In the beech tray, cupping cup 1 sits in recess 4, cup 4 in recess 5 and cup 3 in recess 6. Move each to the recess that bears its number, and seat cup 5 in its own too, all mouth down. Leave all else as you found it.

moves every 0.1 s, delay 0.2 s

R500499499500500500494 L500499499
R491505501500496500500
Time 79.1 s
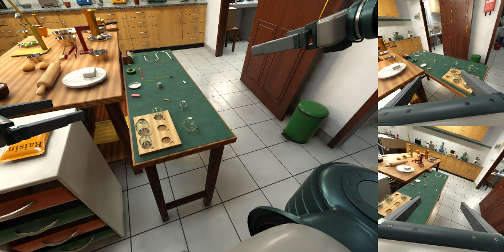C544 R557539370460544580586487550128e651549282 L413572342544533583589496454128e351603228

R476515504499490499495
R462525508498483498500
R453532511497479497493
R449535511497477497500
R448536511497476497494
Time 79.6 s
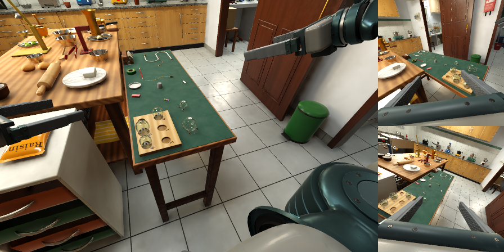C544 R550544372452546575579487559109e650549285 L413572342544533583589496454128e351603228

R448535510497476497500
R448535510497476498494
R448536510497476498500
R449536510497476498494
R449536510497476497500
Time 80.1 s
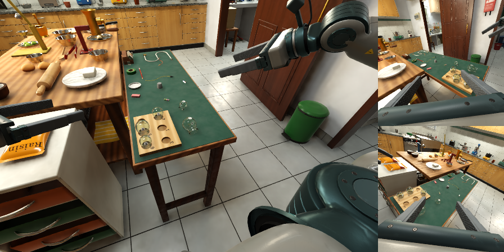C544 R529559377432551553555488583098e646550301 L413572342544533583589496454128e351603228

R450535510497476497493
R450535509497476497500
R451535509497476497494
R451535509497476497500
R451536509497477497494
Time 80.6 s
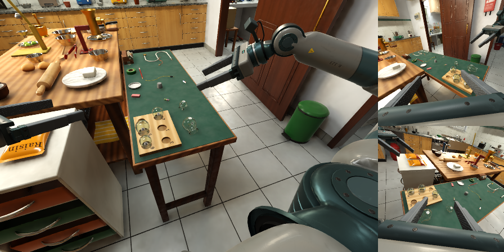C545 R509573382421556524523490597078e635554322 L413572342544533583589496454128e351603228

R451536509497477497500
R452535509497477498494e443520550
R452535510497476498500
R453534510497476497494
R454534509498477497500
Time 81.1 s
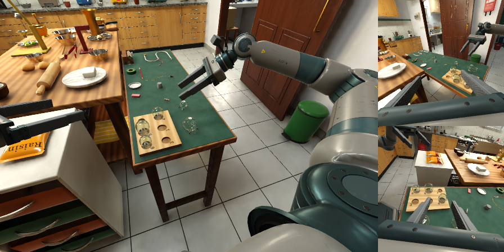C545 R489588387420560494490495599067e616562344 L413572342544533583589496454128e351603227

R457532508498479497500
R467525506498484498500
R480514503499490499500
hold
hold
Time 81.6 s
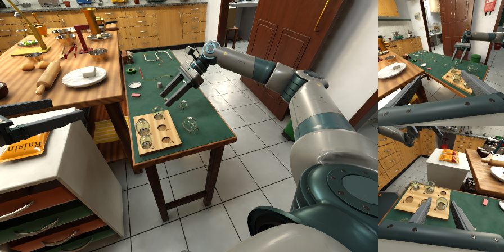C545 R473601391427561469461500592061e591569360 L413572341544533583589496454128e351603227

R500499499
hold
hold
hold
R500498499
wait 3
R494510498
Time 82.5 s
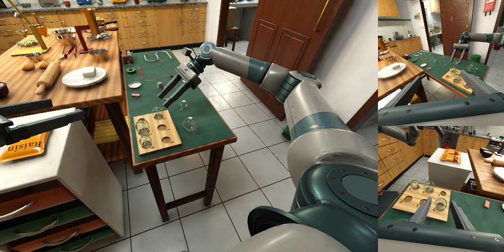C545 R471602391428561467459500591061e587570361 L413572341544533583589496454128e351603227

R488522496
R483534494
R481537493
R484532493
R488524493
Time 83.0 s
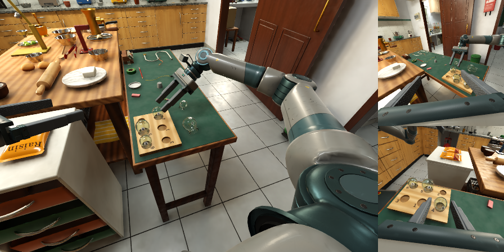C545 R468609390428561467459500591061e585573362 L413572341544533583589496454128e351603227

R493514495
hold
hold
hold
R500499499500500499481
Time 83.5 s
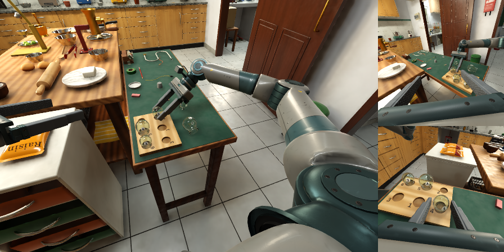C545 R464617389428561467459500591061e582578362 L413572341544533583589496454128e351603227

hold
hold
hold
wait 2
R500489499501500501504
R500480497
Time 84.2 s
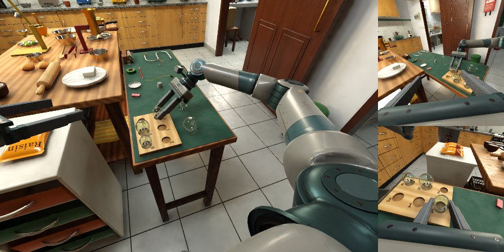C545 R464617389429562467459501591049e582578362 L413572341544533583589496454128e351603227

R503470489
R508468478500500500500
R513477463
R517492453e531493488
R515508456e528497488
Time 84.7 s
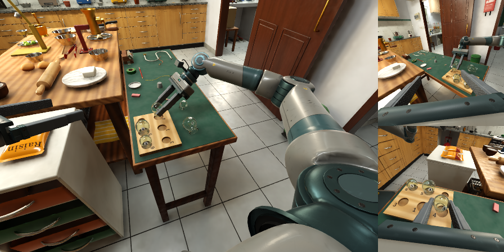C545 R465609385428562468459499591049e585575362 L413572341544533583589496454128e351603227

R511518468e520503490
R506515482
R503510492
hold
hold
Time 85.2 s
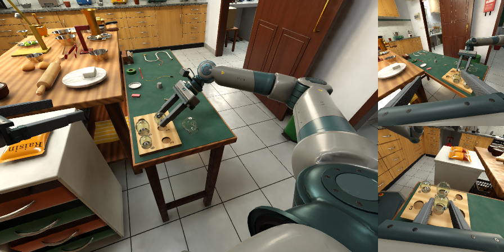C545 R469613372428562468459500591049e595574357 L413572341544533583589496454128e351603227

hold
R500502499
R500505498
R500508498
R500509498
R500509499
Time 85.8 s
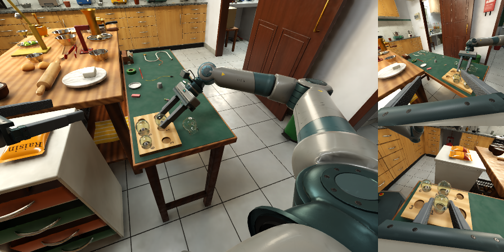C545 R470614371428562468459500591049e595574357 L413572341544533583589496454128e351603227

R500508499
hold
hold
hold
R500499499500500499512
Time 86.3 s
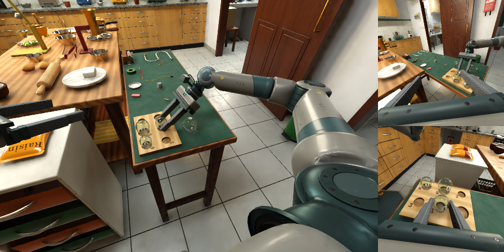C545 R470618371428562468459500591049e595576357 L413572341544533583589496454128e351603227

hold
hold
hold
R501497500
R504490501
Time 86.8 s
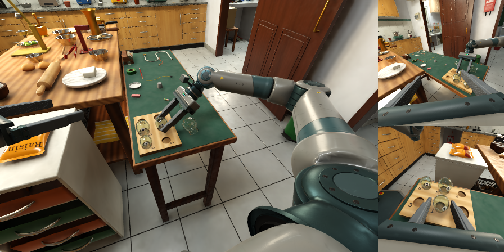C545 R470618371429562467459500591061e595576357 L413572341544533583589496454128e351603227

R508480503
R508468504500501500500
R503460502500501500504
R486463497
R469471491500501500500
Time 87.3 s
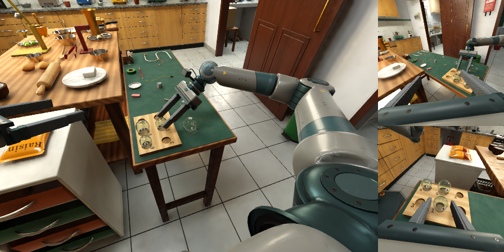C545 R472612372429562468459500591064e596574356 L413572341544533583589496454128e351603227

R462482488
R466489488
R478493492
hold
hold
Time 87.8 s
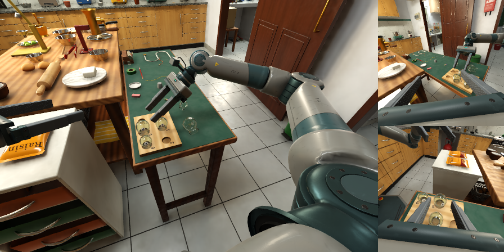C545 R461602370428562468460501592065e589571360 L413572341544533583589496454128e351603227

hold
hold
R494511496501500501500e497502501
R489522493e494509501
R483533490e489514502
R482536489500500501500
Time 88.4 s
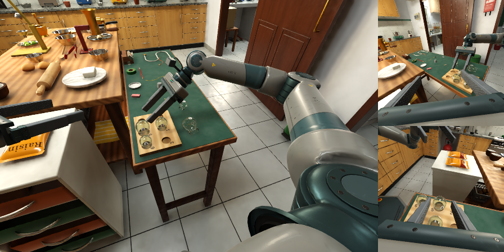C545 R458603369428562469460500592065e587571361 L413572341544533583589496454128e351603227

R484532491
R488524493
R492514496
hold
hold
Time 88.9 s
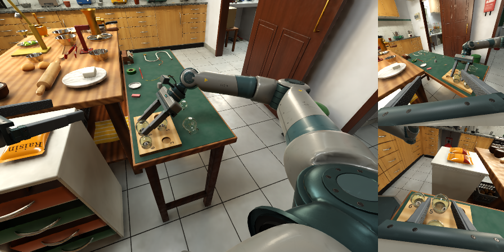C545 R452616366427561469460500592065e583577362 L413572341544533583589496454128e351603227

hold
R501499499500500500482
hold
hold
R500499499
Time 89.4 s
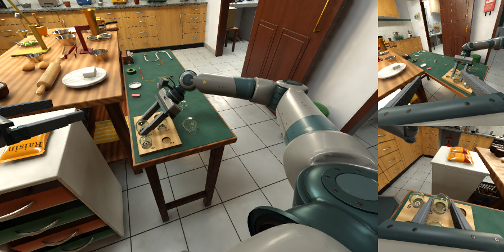C545 R451617365427561469460500592054e582578362 L413572341544533583589496454128e351603227

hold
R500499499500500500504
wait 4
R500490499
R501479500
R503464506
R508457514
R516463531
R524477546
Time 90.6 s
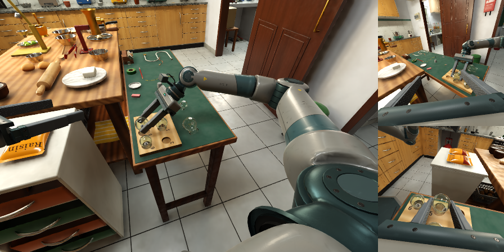C545 R452612366427561469460500592054e582576362 L413572341544533583589496454128e351603227

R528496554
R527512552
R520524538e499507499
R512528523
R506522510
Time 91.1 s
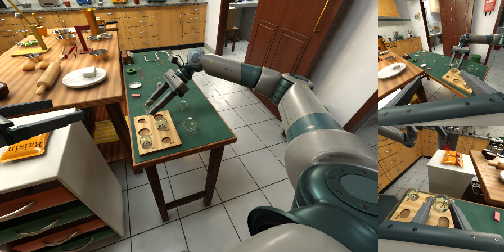C545 R460605383427561468460500592054e583573362 L413572341544533583589496454128e351603227

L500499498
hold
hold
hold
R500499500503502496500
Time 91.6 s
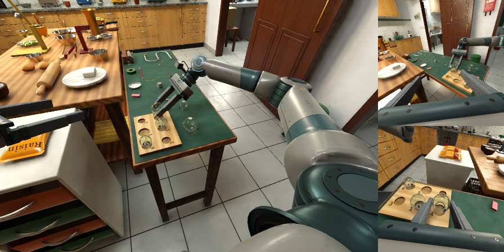C545 R464613389427561469460500592054e583576362 L413572341544533583589496454128e351603227

R501499500504503492500
R501499500506504490500
R501500499506504489500
R501502499
R500505499502502496500
